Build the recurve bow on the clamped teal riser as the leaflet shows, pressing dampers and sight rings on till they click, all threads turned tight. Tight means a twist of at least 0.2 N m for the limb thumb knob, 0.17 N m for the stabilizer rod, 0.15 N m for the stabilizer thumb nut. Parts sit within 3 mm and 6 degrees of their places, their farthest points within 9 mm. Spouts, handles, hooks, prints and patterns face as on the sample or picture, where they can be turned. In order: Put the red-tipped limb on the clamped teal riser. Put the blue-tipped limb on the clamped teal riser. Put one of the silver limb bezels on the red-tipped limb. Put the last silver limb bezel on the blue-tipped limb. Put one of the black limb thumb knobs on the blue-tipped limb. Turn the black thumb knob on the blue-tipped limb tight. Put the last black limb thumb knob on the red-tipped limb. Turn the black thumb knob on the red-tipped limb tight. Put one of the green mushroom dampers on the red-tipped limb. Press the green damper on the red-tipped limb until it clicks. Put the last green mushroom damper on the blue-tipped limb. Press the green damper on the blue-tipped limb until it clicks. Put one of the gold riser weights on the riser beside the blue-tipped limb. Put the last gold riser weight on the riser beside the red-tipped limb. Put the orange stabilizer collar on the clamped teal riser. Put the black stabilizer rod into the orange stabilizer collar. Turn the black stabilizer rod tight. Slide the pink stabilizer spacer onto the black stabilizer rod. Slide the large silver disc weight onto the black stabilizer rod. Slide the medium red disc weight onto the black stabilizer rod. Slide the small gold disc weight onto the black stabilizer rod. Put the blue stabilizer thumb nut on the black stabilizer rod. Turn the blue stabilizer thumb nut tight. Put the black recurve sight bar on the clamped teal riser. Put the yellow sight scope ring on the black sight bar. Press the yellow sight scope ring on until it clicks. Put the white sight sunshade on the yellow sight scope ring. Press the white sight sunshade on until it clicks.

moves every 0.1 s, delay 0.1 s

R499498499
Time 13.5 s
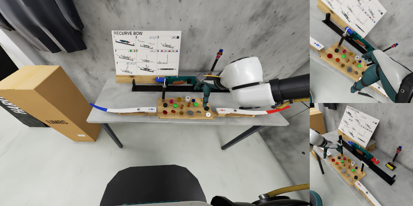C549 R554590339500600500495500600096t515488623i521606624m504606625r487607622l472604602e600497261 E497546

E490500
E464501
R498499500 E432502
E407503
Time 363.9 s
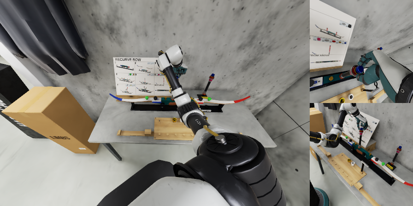C547 R538604410500600500563500578029t513525624i524568625m507569626r491540560l479539554e540601327 E466547

R500498499500491500500r500500502l500500502
R500497498500483500500t501501500r500500502
R500497498500474500500r500500502l500500502
R501498498500468500500r500500502
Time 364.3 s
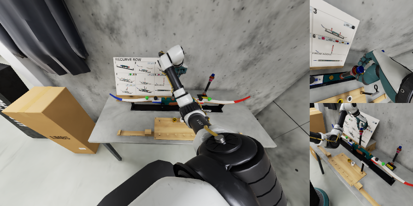C547 R538603410500600500549500587028t515525625i524568625m507568625r490540564l479539558e548601325 E466547

R500498498500465500500l500500501
R500498498500465501500
R499498498501465501500
R499497498501466501500
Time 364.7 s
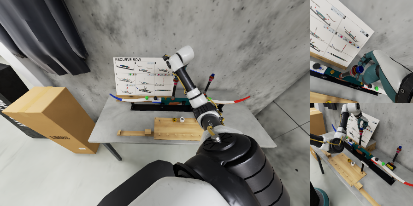C547 R538604410501600499508500600028t515526625i524568625m507568625r490540566l478539559e562598323 E466547

R499497499500471501500
R499497499500477501500t500505500i500495500m500495500
R499498499500487501500
Rt500505500i500495500m500495500
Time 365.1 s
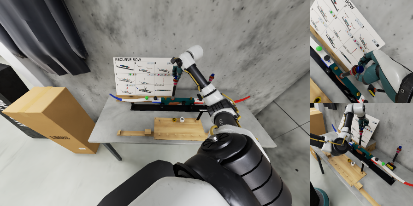C547 R538603410500600500468500595026t515527625i524567625m507567625r490540566l478539559e574590321 E466547

Rt500501500i500499500m500499500
Rt501511497i499495499m499495498r500500499l501500499
Rt502521493i498491497m499491496r500500497l501500497
R500498499500502500500t503526490i498488496m499488495
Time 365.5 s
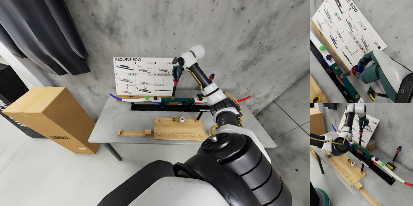C547 R538603410500600500464500593018t515531624i524563625m506564625r490540565l479539558e575589321 E466547

R500498499500508500500m500488495r500500497l500500498
R499498499500515500500t503525490i498487495m500486494r500500497l500500498
R499498499500522499500l501501498
R499498499500526499500i498488496r500500497l501501498
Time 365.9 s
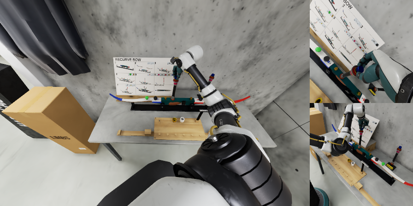C547 R538603410499600500477500597016t514532624i524562625m507564625r490540561l479540555e574591321 E466547

R500498499500528499500t505523492i498490497m499487495l500501498
R501498499500528500500t508526490i498490497m498485494r500501497l500500498
R501498499500528500500l500500498
R501498499500529499500t511525491l500501498
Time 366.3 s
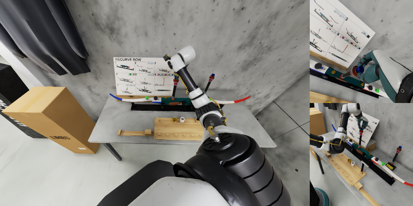C547 R538603410499600500516500599015t509532624i524560625m506564625r490540558l479541552e562598323 E466547

R501498499500529499500r499501499
R500498498500528499500t512524491m500486494
R501498498500524499500
R501498498499519499500t514522492i497492497m500487494r500502499
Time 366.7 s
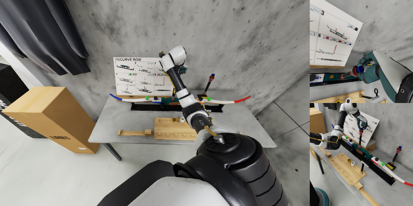C547 R538603410500600501552500585015t509533623i525560625m506564625r490541557l478542551e547601326 E466547

hold
R501498498500504500500t515522492
hold
Rt516522492
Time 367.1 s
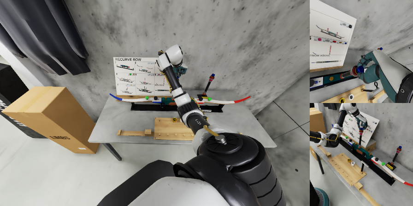C547 R538603410500600500563500578015t510532624i524560625m506564625r490543556l478542551e541601327 E466547

Rt515522492
Rt507511498i499496499m500494498
Rt496500500i501500500m500501500
Rt493498499i500502500m500502500
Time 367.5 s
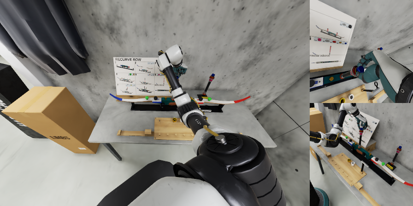C547 R538603410500600500563500578016t515532624i524561625m506564625r490543556l478542551e541601327 E466547

Rt495496499i500505500m500504500
Rt499492499i500508500m500507500r500498502l500499502
Rt503493500i499508500m500504500r500499504l500499503
Rt504496501i499505501r500497505l501497504
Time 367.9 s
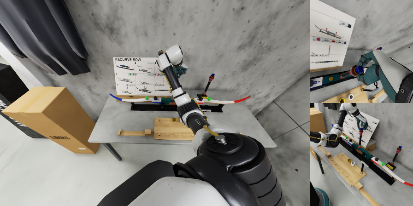C547 R538603410500600500563500578029t510525624i525568625m506571626r490542557l478541552e540601327 E466547

Ri499501500r500499506l501499505
R499495499
R500490498t501503500i500498500m500498500r500500504l500500503
R500484497500498500500t501505499i500498500m500498499l500500502
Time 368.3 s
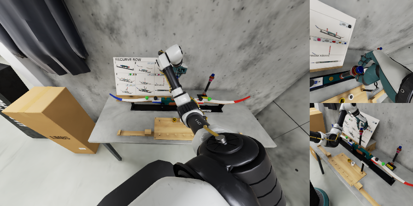C547 R538602410500600500563500578032t514523625i524570625m506570625r490540564l479539558e540600327 E466547

R498480495500494500500t502514497i499494499m500494498r500500499l501500500
R497481493500488500500t501506499i500497499m500497499r500500501l500500501
R496486491500484500500t501512497i499494499m500494499r500500498l500500499
R497492490500482500500t499493502i501502501m500501501r500500501l500500501
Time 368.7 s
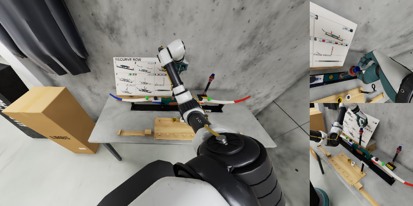C547 R537596409500600500553500585018t515533623i523565624m506566624r490540565l479539559e541598328 E466547

R496494490500482500500r500500501
R496493490500482500500
R495492489500482500500i500501500
R495493489500481500500
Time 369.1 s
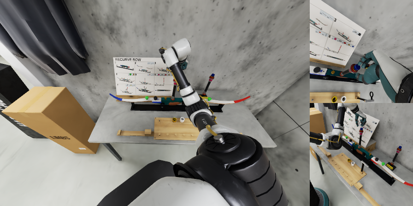C547 R535594405501600500527500596026t514526625i524567625m506567625r490540566l479539559e553598326 E466547

R495493489500481501500
R496493489500481501500
R496492489500482501500
R495492489500482500500
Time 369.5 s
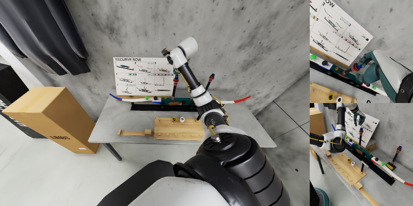C547 R534592401500600500500500600026t514526625i524567625m506567625r490540566l479539559e567594323 E466547

R495492490500482500500
R495492490500481501500
R495492490500481501500
R495492490500483501500
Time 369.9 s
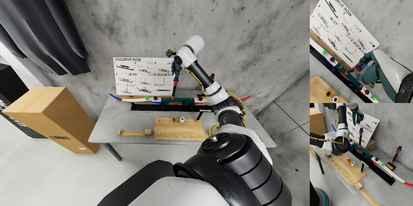C547 R532589397500600500474500597026t514526625i524567625m506567625r490540566l479539559e581583320 E466547

R496493492500487500500
R496495495500491500500
R497497498
hold
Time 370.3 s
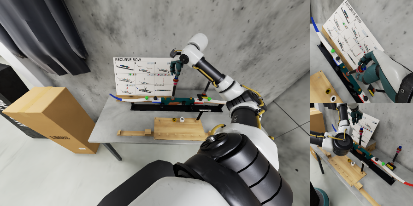C547 R531588395501600500461500592026t514526625i524567625m506567625r490540566l479539559e587576318 E466547

hold
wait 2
R499498500
R499499501
hold
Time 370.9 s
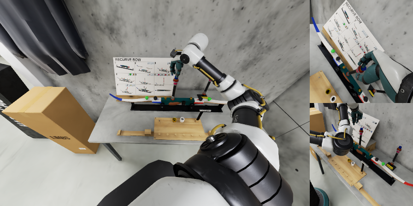C547 R531588395500600500461500592026t514526625i524567625m506567625r490540566l479539559e588575318 E466547

hold
R498498499
hold
B500500499
B502503490
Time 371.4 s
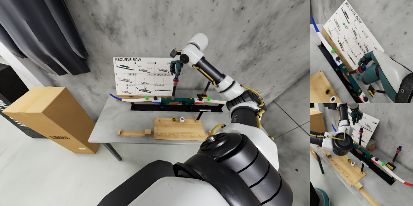C547 R531588395500600500461500592026t514526625i524567625m506567625r490540566l479539559e587576318 E466547

B506507476
B509511460
B512514447
B515517438
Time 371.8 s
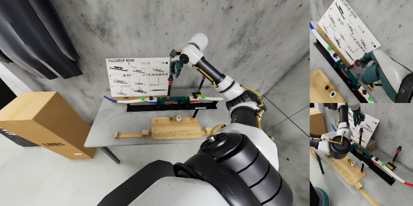C547 R530588395500600500461500592026t514526625i524567625m506567625r490540566l479539559e585576320 E466547

B516519434
B516519432
B515517436
B513515442
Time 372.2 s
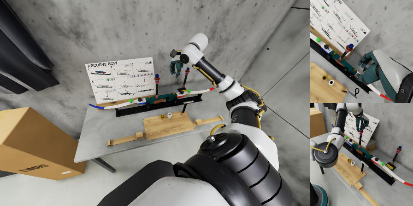C547 R531588395500600500461500592026t514526625i524567625m506567625r490540566l479539559e587576320 E466547

B511513453
B508509467
B504504483
hold
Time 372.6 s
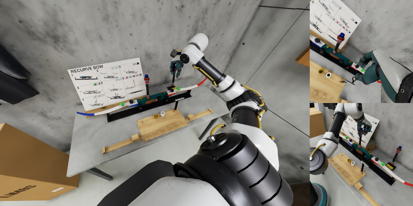C547 R531588396500600500461500592026t514526625i524567625m506567625r490540566l479539559e588576319 E466547

hold
hold
hold
hold
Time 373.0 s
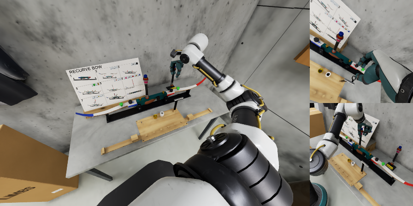C547 R531588395500600500461500592026t514526625i524567625m506567625r490540566l479539559e587576318 E466547

hold
hold
hold
hold
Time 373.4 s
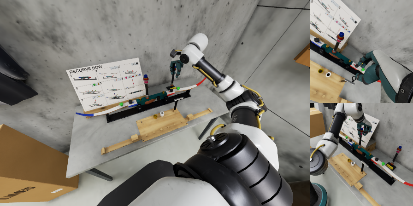C547 R531588395500600500461500592026t514526625i524567625m506567625r490540566l479539559e587576318 E466547

R500503500
R501509500
R504519501
R506527502
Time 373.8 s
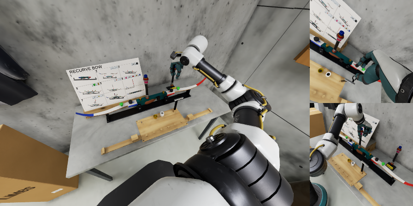C547 R532591395500600500461500592026t514526625i524567625m506567625r490540566l479539559e589575317 E466547

R505529502
R502518501499500501500
R499506501
hold
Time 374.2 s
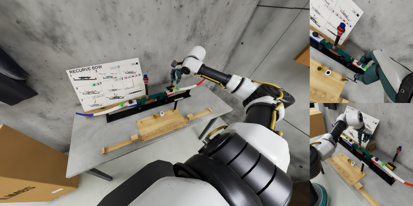C547 R533601396500600499461501592026t514526625i524567625m506567625r490540566l479539559e595566313 E466547

hold
hold
hold
R500502500
R502508501500501500500
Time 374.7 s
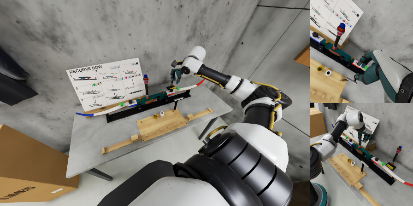C547 R533601396499600499461501592026t514526625i524567625m506567625r490540566l479539559e595567313 E466547

R505518503500502500500
R508526504500503500500
R511535504500503500500
R514542505500502500500
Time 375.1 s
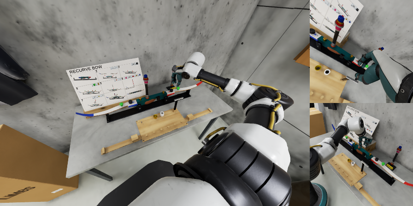C547 R536610398499600499464501593026t514526625i524567625m506567625r490540566l479539559e595567312 E466547

R516545505500500501500
R516545504500497501500
R513539502
R508532500500497500500
